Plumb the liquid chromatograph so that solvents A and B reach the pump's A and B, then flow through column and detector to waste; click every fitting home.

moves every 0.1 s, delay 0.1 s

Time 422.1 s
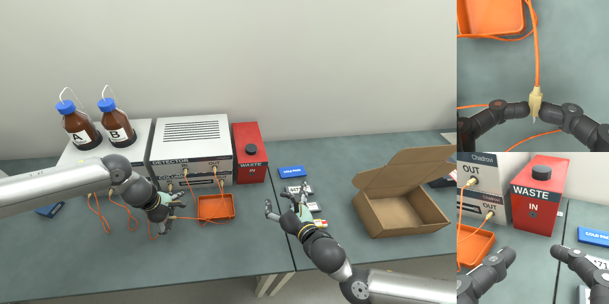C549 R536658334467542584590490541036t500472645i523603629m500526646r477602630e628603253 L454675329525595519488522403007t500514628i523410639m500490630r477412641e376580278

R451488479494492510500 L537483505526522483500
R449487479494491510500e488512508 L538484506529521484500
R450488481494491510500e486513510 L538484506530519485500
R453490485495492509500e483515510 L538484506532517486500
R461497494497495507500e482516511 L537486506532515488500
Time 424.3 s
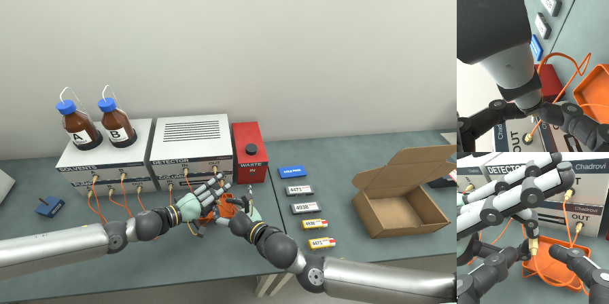C549 R495656329442542570580515557030t500476645i523603629m500523646r477602630e612617262 L490659337577535554472594480007t500514628i523410639m500490630r477412641e377597266

R494506507t500505500m500496500 L500499499501500500500
R496504504t500505500m500496500
Rt500505500m500496500
R499499500t500505500m500496500
Rt500505500m500496500
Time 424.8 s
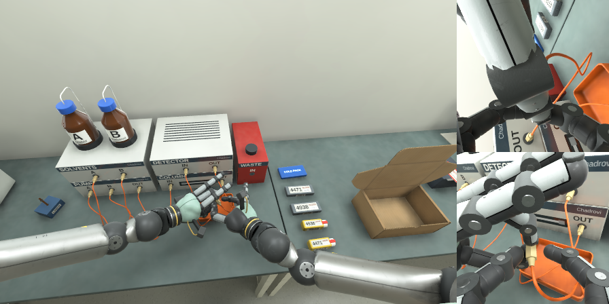C549 R494658332442542570580515557019t500482645i523603629m500519646r477602630e610619263 L490659337577534555472594480007t500514628i523410639m500490630r477412641e377597265

Rt500505500m500496500
Rt500505500m500496500
Rt500501500m500496500
Rt500499500m500496501
Rm500496501
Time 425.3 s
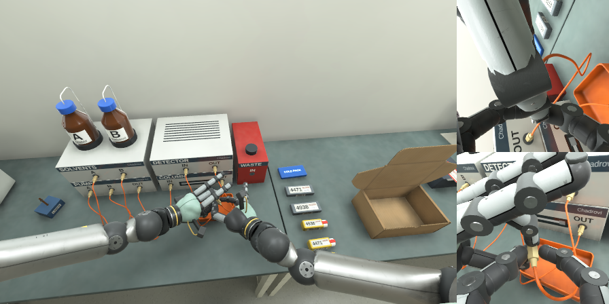C549 R493658332442542570580515557010t500486645i523603629m500513646r477602630e610619263 L491659337577534555472594480007t500514628i523410639m500490630r477412641e377597265

Rm500495500
Rm500497500
Rt500516493i500498502m500478489r500499501
Rt500530483i500495504m500461472r500496503
Rt500539474i500494505m500451455r500493506
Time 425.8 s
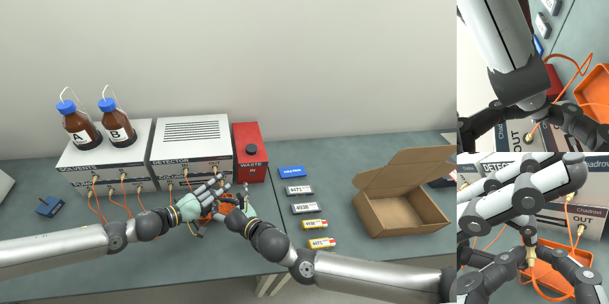C549 R493658332442542570581515557006t500486645i523602630m500509647r477602630e610619263 L490659337577534555472594480007t500514628i523410639m500490630r477412641e377597265

Rt500537475i500494505r500493505 Lt500496498i500501501m500506497r500499500
Ri500494505r500494505 L499500500t500498499i500501500m500502499
R500499500i500494505r500494505 L499500501t500501500i500499500m500500501
Ri500493505r500493504 Li500499499m500499500
R500499499 Lt500501500
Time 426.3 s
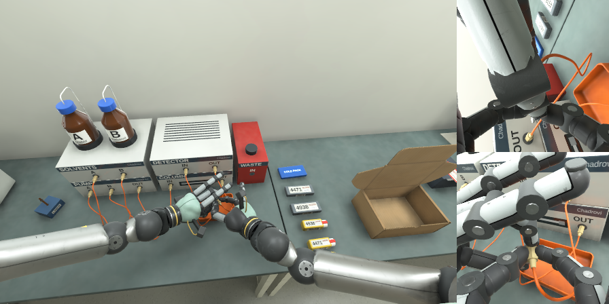C549 R493658332442542570581515557004t500488644i523593637m500509646r477592638e610619263 L490659337577534555472594480009t500515629i523412641m500489630r477412640e377597265

Rr500496503 Lt500501499m500499499
Ri500497502r500493504 L499499499t500503500m500498500
L497498497t500508500i500496497m500493500r500497498
R501500500i500497502r500498501 L493496494t500511500i500492494m500488500r500491494
R505502503500502499500i500499501m500451455r500498501 L485493489499500501500t500512502i500490493m500487500r500489492
